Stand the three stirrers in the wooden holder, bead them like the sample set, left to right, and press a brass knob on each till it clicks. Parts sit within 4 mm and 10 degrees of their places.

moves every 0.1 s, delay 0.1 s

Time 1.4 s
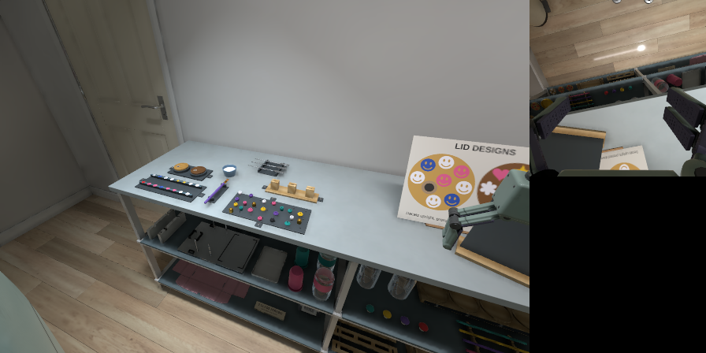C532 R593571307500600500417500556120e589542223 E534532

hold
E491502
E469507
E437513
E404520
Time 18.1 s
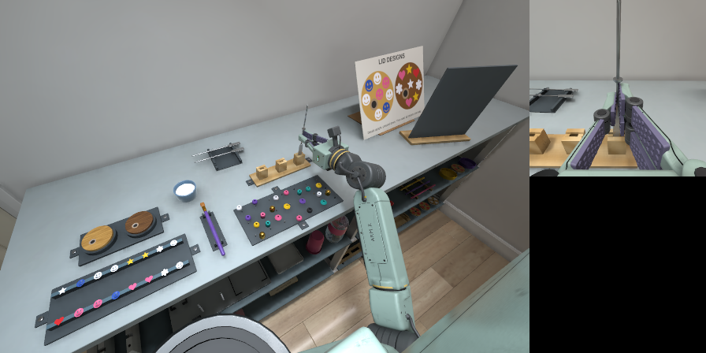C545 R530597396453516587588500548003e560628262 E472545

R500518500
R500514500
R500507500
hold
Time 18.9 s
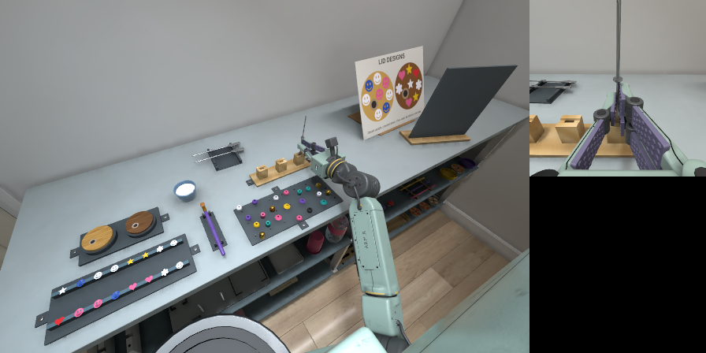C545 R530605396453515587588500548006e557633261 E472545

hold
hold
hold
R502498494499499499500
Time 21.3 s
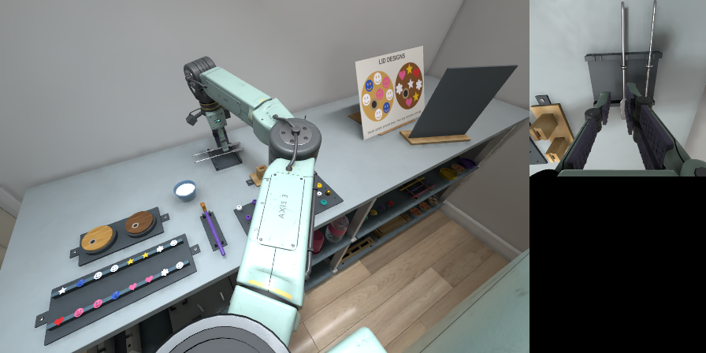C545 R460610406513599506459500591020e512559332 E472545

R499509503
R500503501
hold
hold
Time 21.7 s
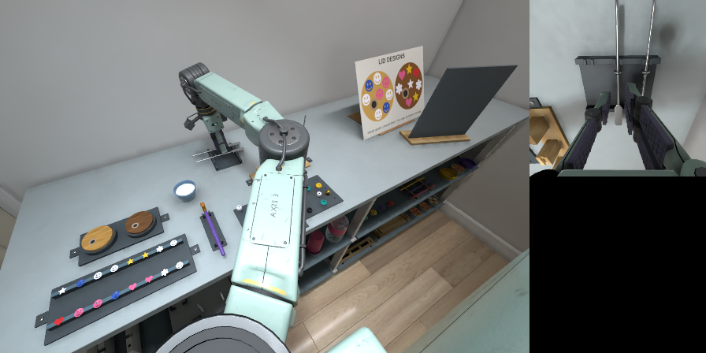C545 R459614408515599507458500591020e507560333 E472545

R500507500500500500493
R499514501
R499517501
R499514500
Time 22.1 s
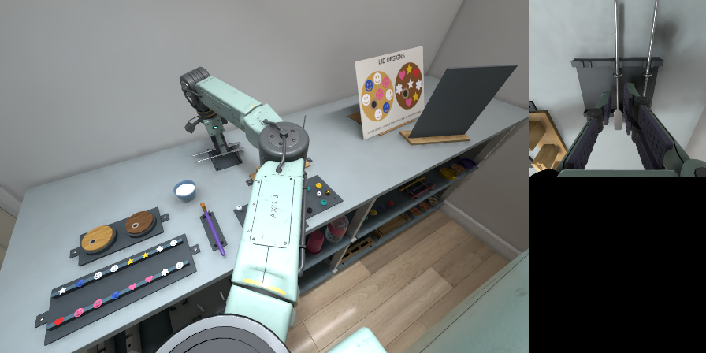C545 R459617408515599506458500591014e507562334 E472545

R500508500
hold
hold
hold
R500499500500500501487
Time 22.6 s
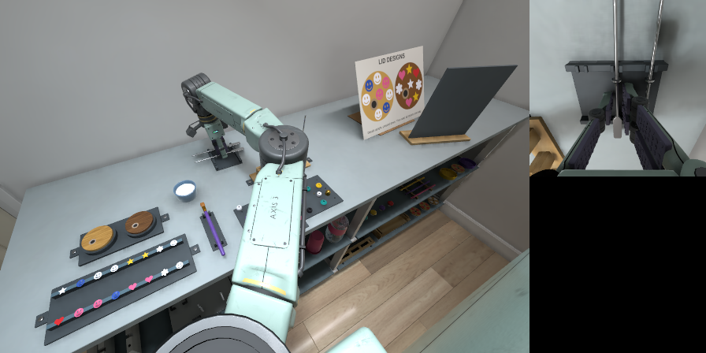C545 R459620408515599507458500591013e507564334 E472545

hold
R500500500500500500500
hold
hold
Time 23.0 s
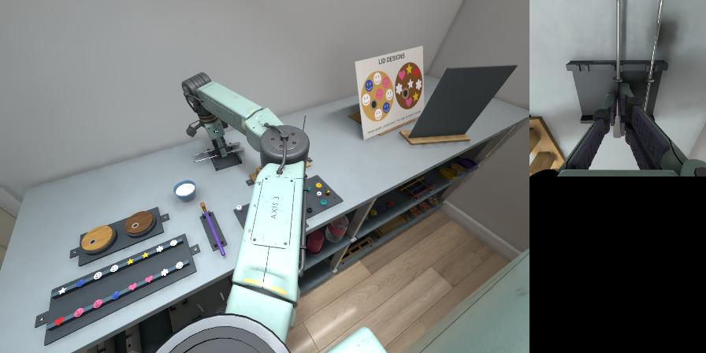C545 R459620408514599507458500591003e507564334 E472545

hold
hold
hold
R503494499500503501500
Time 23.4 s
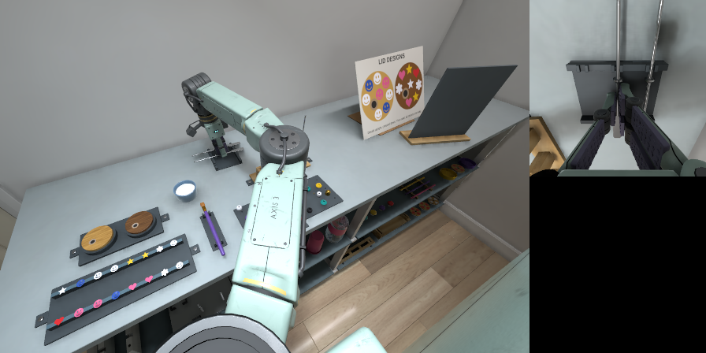C545 R459620408514599506458500591003e507564334 E472545

R507483497500507504500
R516472493499515511500
R526466488497526519500
R535465485497532525500
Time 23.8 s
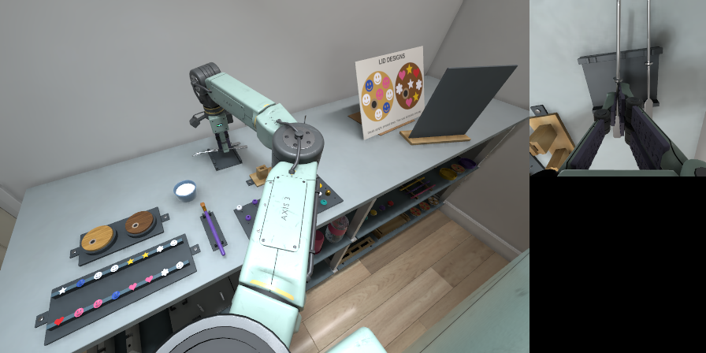C545 R464612406504600504474497596003e513561332 E472545

R539469484498533527500
R540475484503531529500
R537481486512527531500e577537447
R536485487518525531500
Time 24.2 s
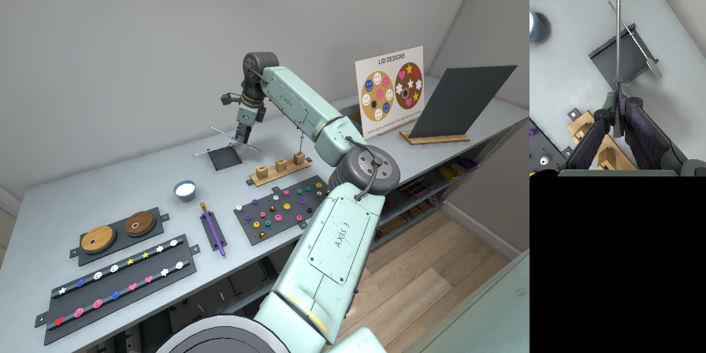C545 R480600399467593514522493597003e542565319 E472545

R538487486520525531500
R540488486521525532500
R539488486521524531500
R539491486520524530500
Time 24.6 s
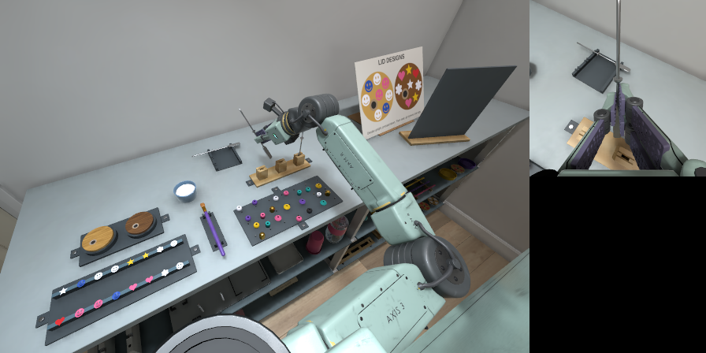C545 R496594393444561556561485578003e567590289 E472545

R539493486521524530500e487585434
R532497488518520525500
R522504492511513516500
R512507496505506508500
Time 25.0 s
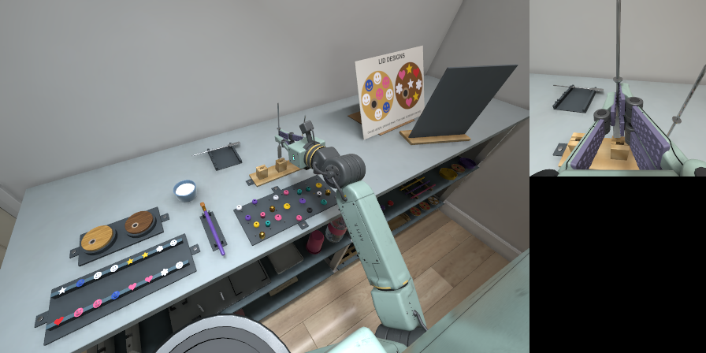C545 R511591388451520585586497551003e564622262 E472545

R504505499502502503500
hold
hold
hold
R500503500
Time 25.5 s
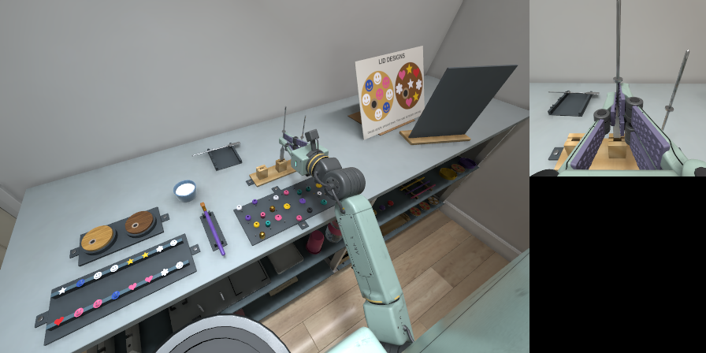C545 R513593387453515587588500548003e560629258 E472545

R500506501
R500509501
R500510500
R500514500
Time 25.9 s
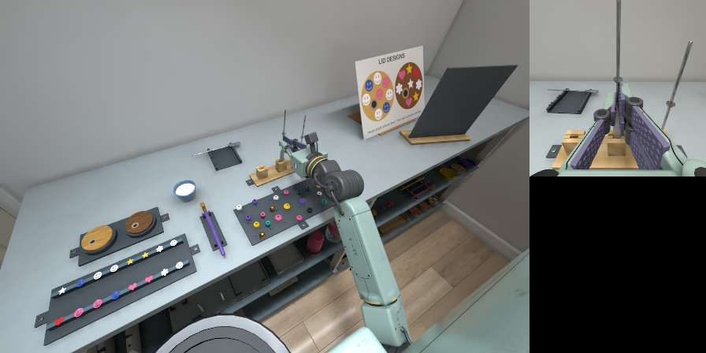C545 R513596387453515587588500548003e559630257 E472545

R500517500
R500518500
R500518500
R500511500
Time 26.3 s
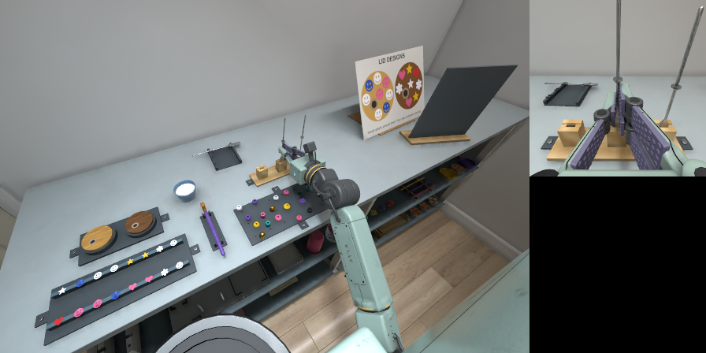C545 R513603387453515587588500548003e556634255 E472545

hold
hold
R500501501499500500514
hold
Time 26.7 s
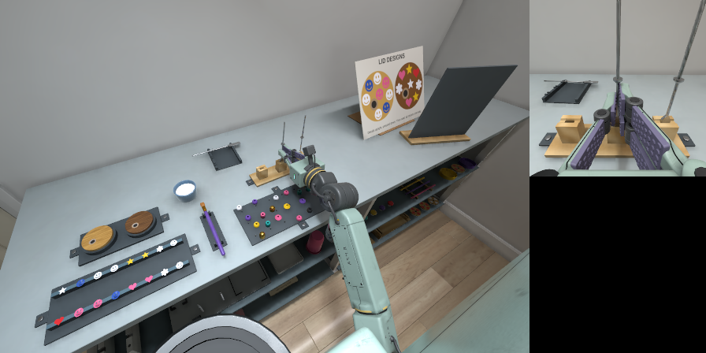C545 R513605387453515587588500548003e555636254 E472545

hold
hold
hold
hold
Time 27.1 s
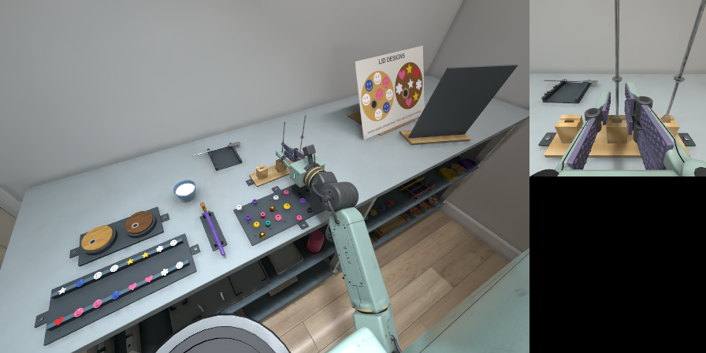C545 R513605387453516587588500548020e555635254 E472545

R503498494499498499500
R507494484497496498500
R503487474492490494500
R489480468484481487500
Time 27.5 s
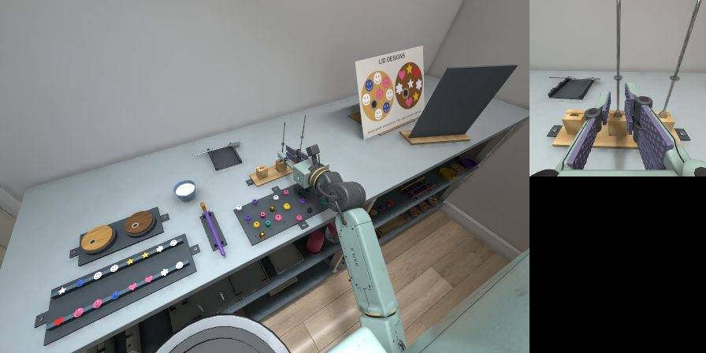C545 R515603383449520584586500552020e557634252 E472545

R473479472480475482500
R459484483480472479500
R452491499484472475500
R453496516490474472500
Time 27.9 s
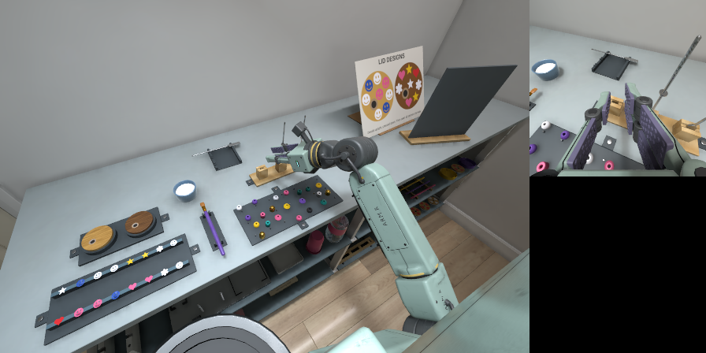C545 R502596373435555552561497579020e572607263 E472545

R457500528495476472500
R460502535497477472500
R462504537498478473500
R464504537498479474500
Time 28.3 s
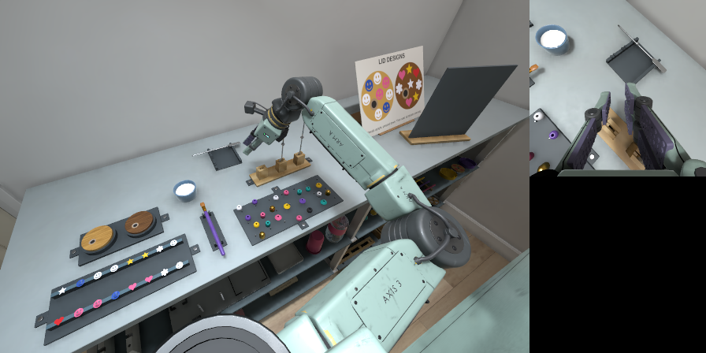C545 R484596385450583525525486596020e565579296 E472545

R464503538498479473500
R465503537499479474500
R465505538499478473500
R466509538499478471500
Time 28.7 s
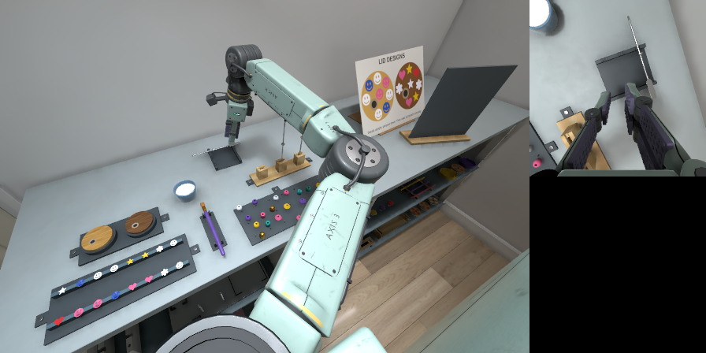C545 R469598402481598510486488598020e537561322 E472545

R469516534499480474500
R473528528500484480500
R484534520501491488500
R493533511501496494500
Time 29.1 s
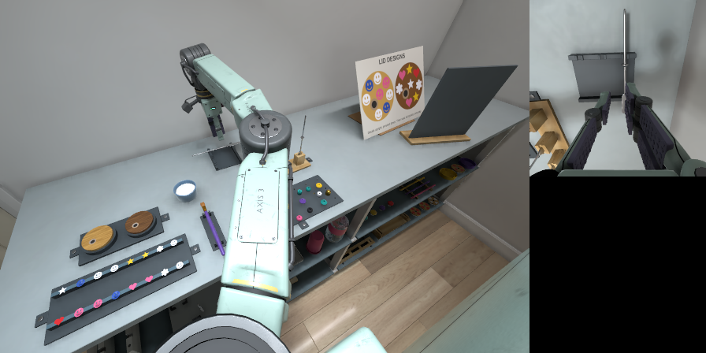C545 R456606415511599506458500591020e499556334 E472545

R499523505
R501512501
hold
hold
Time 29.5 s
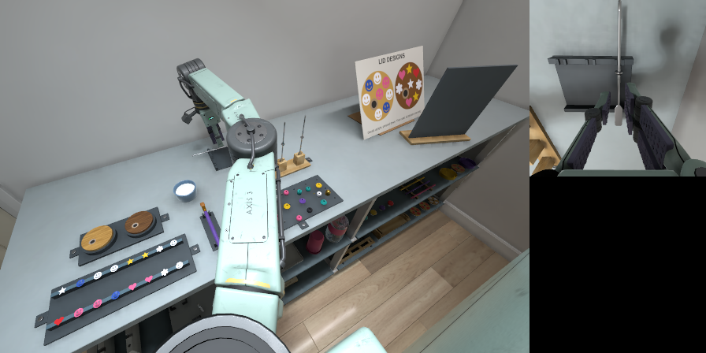C545 R455614416514599506456500590020e492561335 E472545

hold
R500507501500500500493
R499514502
R499516501
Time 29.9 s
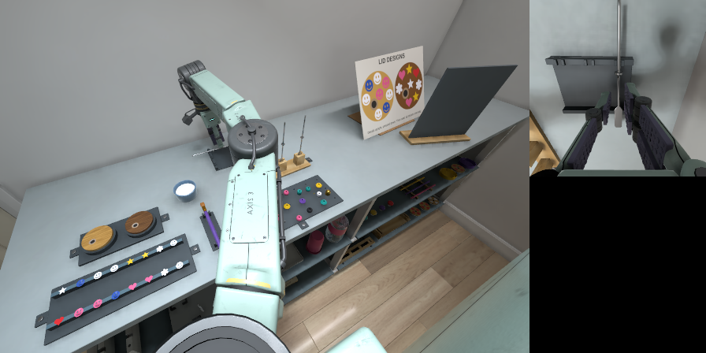C545 R455615417514599507456500590016e493561335 E472545

R500514500
R500508500
hold
hold
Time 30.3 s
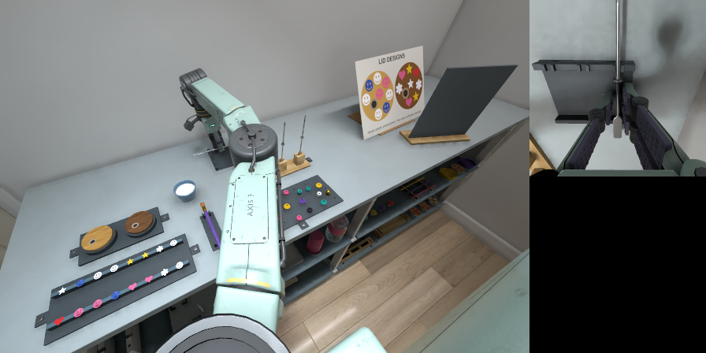C545 R455620417514599507456500590013e493564335 E472545

hold
R500500500500500500487
hold
hold
hold
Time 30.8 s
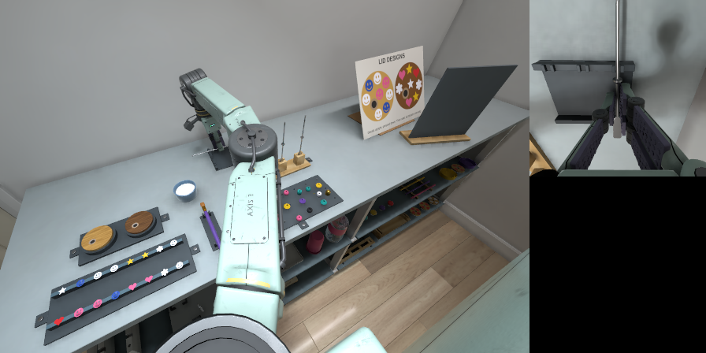C545 R454620417514599507456500590004e493564335 E472545

hold
hold
hold
hold
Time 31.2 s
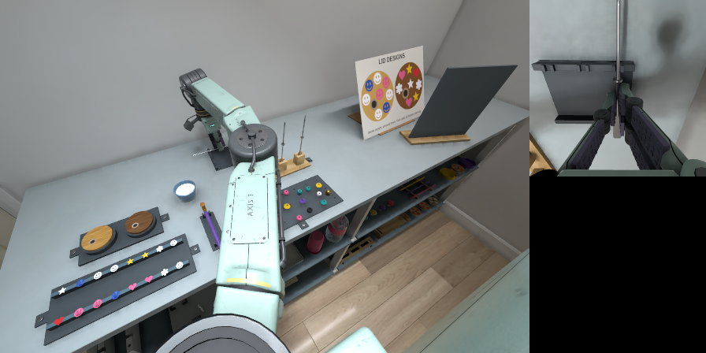C545 R454620417514599507456500590003e493564335 E472545

R502494498500502502500
R505485494500505506500
R510478486500512515500
R517477477500521525500
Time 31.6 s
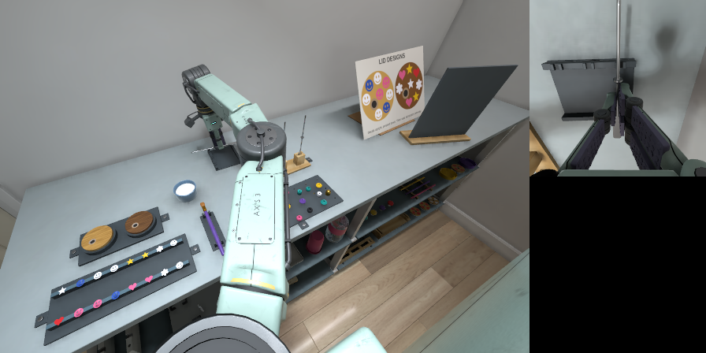C545 R456616415508599507462497592003e497563335 E472545

R522477471499527531500
R523476469498528534500
R524475468498529535500
R526475469498530535500
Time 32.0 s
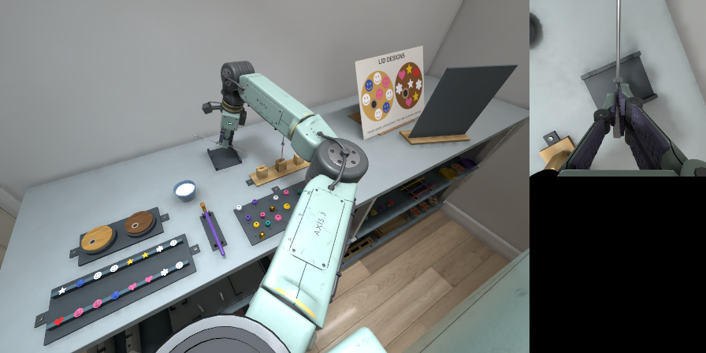C545 R465606403467594512504489599003e531566326 E472545

R528478471501528534500e566547441
R529481473507527532500e557555433
R532483475514528529500e546558425
R535484476518529527500e533562419
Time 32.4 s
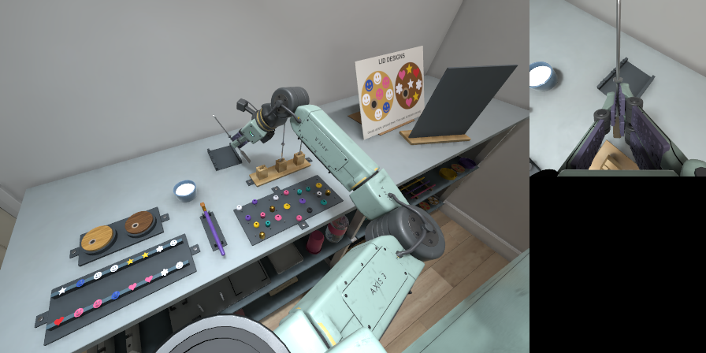C545 R477597391438568539548495587003e561584301 E472545

R536486476521529526500e517569417
R534490478521528524500e495576425
R530495481519524520500
R520502487512515513500
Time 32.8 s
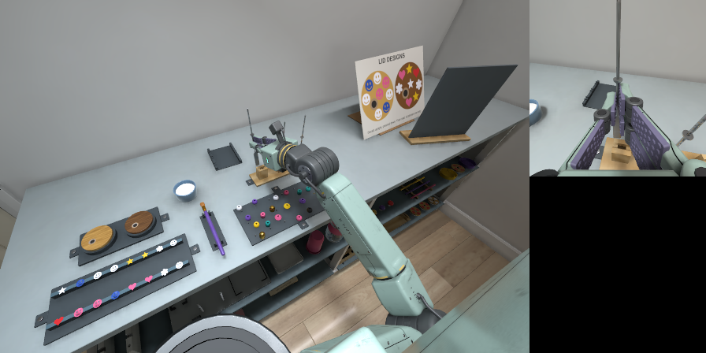C545 R492592381446527580582497557003e568613267 E472545

R511507494506507506500
R505505498502503502500
R502502500
hold
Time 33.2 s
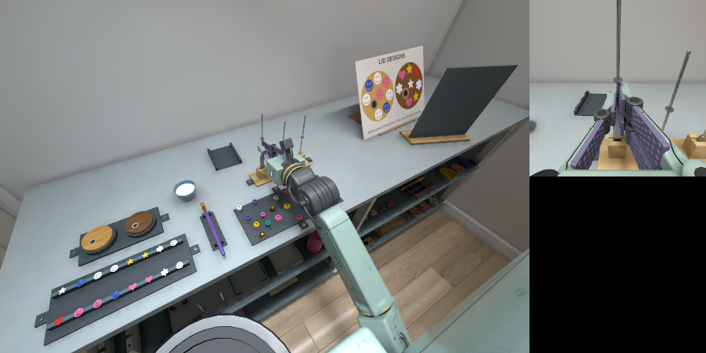C545 R497593378453515587588500548003e560629254 E472545

hold
hold
R499503501
R499506501
R499508501
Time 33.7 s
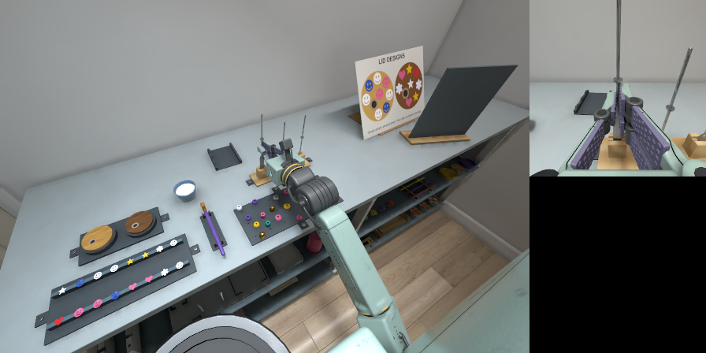C545 R497594378453515587588500548003e560629255 E472545

R500510500
R501513500
R500518501
R500518500
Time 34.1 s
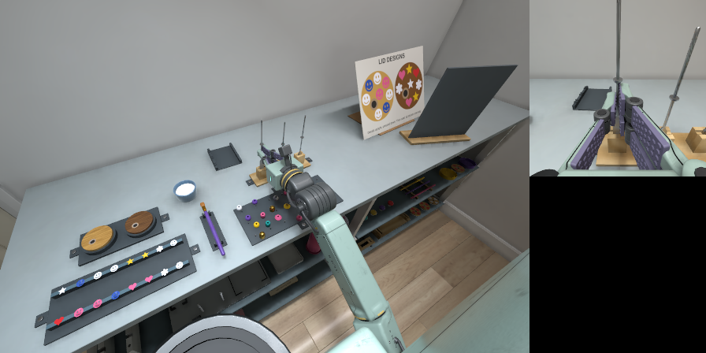C545 R497599378453516587588500548003e558632253 E472545

R500517500e491511493
R500510500e492508497
hold
hold
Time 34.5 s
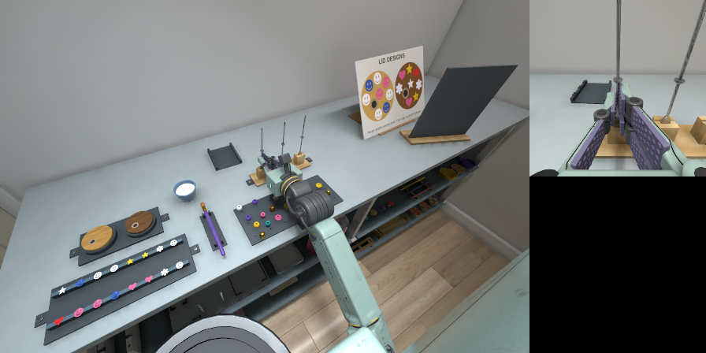C545 R497605378453515587588500548003e555636250 E472545

R500501501
R500501501500500500513
hold
hold
hold
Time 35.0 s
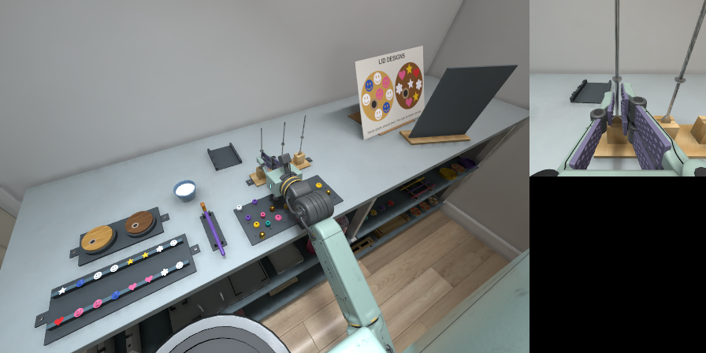C545 R497605379453515587588500548014e555636250 E472545

hold
hold
hold
Re489510502
Re478521504
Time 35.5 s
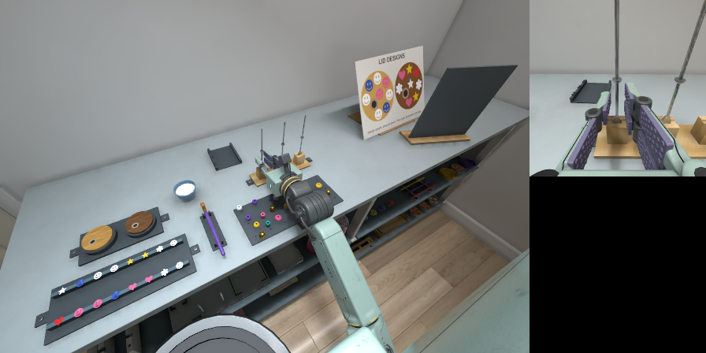C545 R497605379453515587588500548019e555636250 E472545

Re473524506
Re471523507
Re470521508
Re471519508
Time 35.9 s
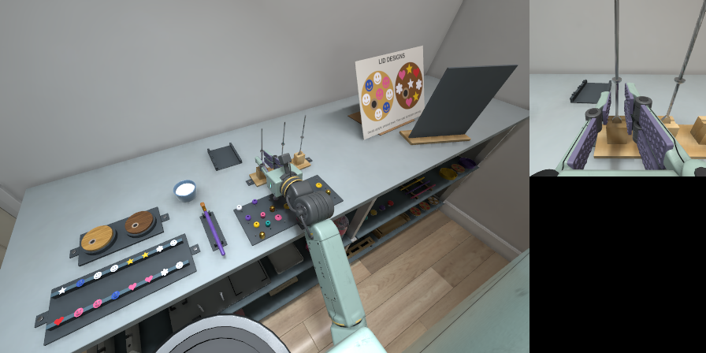C545 R497605379452515587588500548019e544645252 E472545

R500500499e473516508
R504497492498500498500e488507503
R508493485495499497500
R510487481489498492500
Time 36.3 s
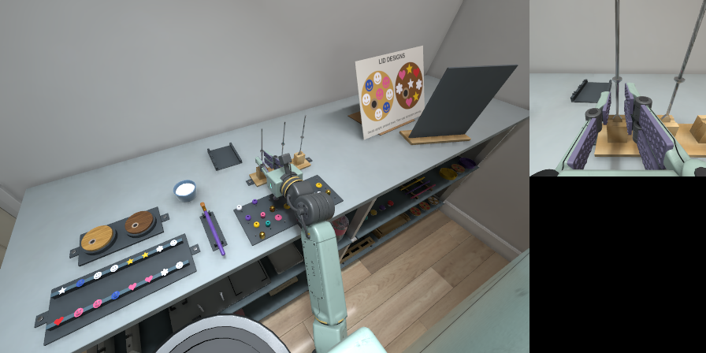C545 R497604377452517586588500548019e534651255 E472545

R509484481483497488500
R507485479479496485500
R505490477478496484500
R502497476479496485500
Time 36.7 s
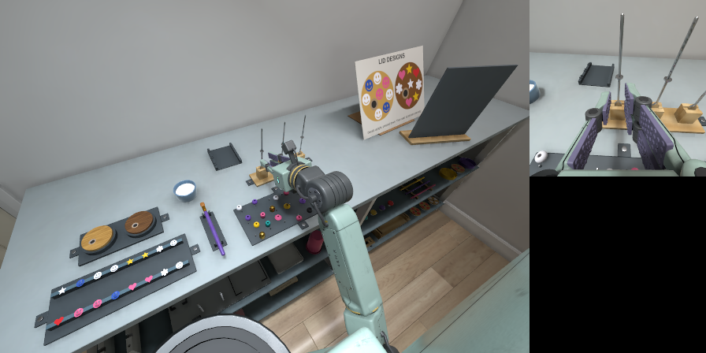C545 R501599369454543578585497552019e555634260 E472545

R500502474479496485500
R499507472478496485500
R498511470478496484500
R498513470478496485500e513452518
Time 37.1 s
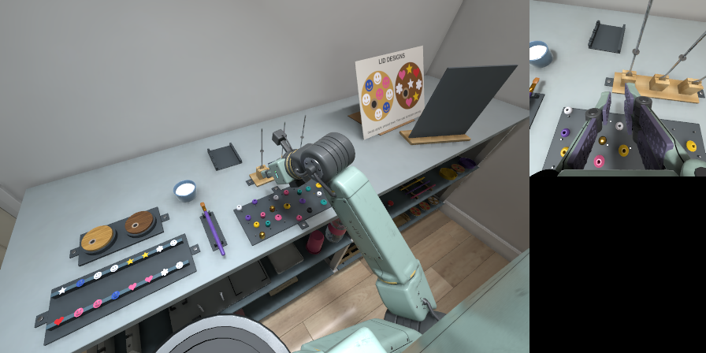C545 R502599357464574557581495558019e569611269 E472545

R498513470478496485500e513443514
R498513471478495485500e510434513
R498514471477495485500e506432513
R498516473478496485500e499434515
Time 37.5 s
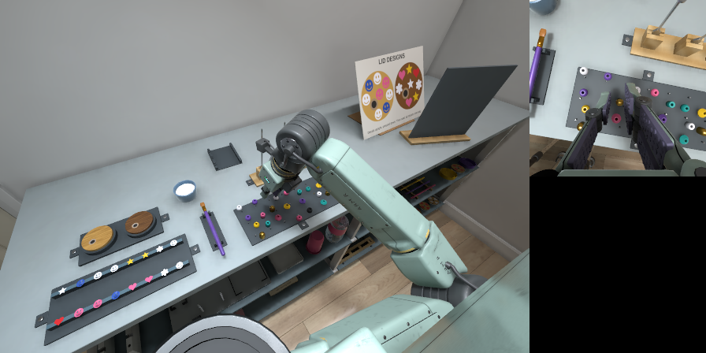C545 R501604344482594528576496564019e574587275 E472545

R498517475480497486500e493440516
R499518482487498491500e495469510
R500520489e499497501
R500514495
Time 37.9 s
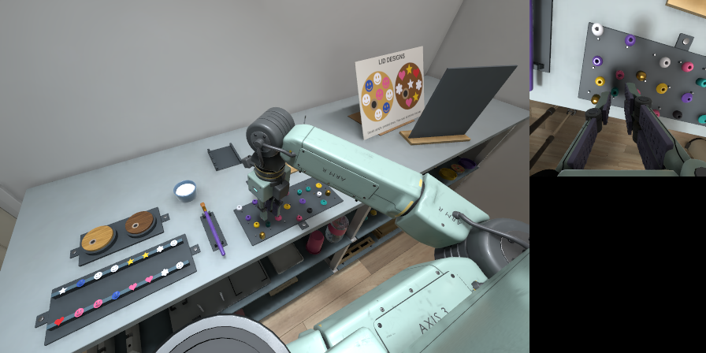C545 R500612334500600501573499568019e573565281 E472545

R500505498
hold
hold
R500506501500501500500
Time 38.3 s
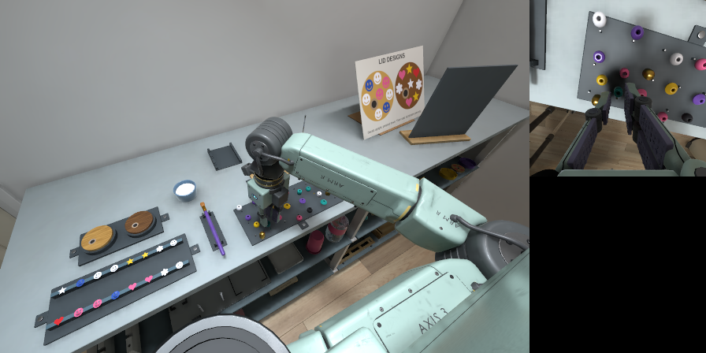C545 R500615332500600500573500569019e573565280 E472545

R499511501500502500500
R499513501
R500511500
R500507500
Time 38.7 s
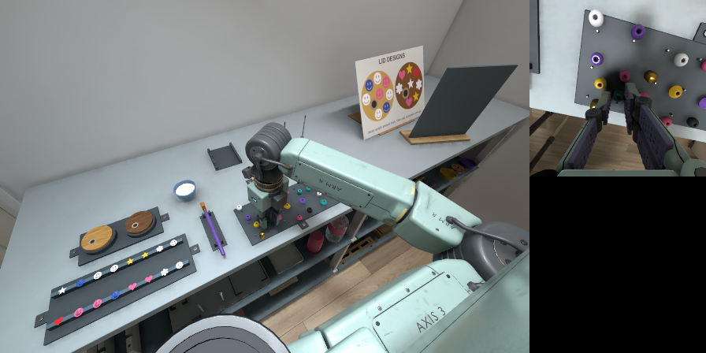C545 R500619333500600500574500567019e573567281 E472545

R500502500
hold
hold
R500500500500500500490
hold
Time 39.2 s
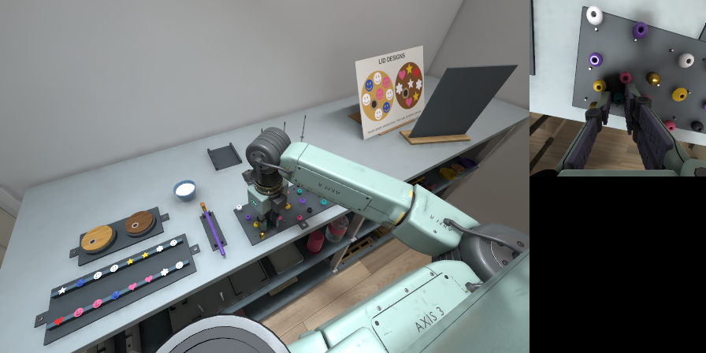C545 R500620333500600500574500567019e573568280 E472545

hold
hold
R500500500500500500496
hold
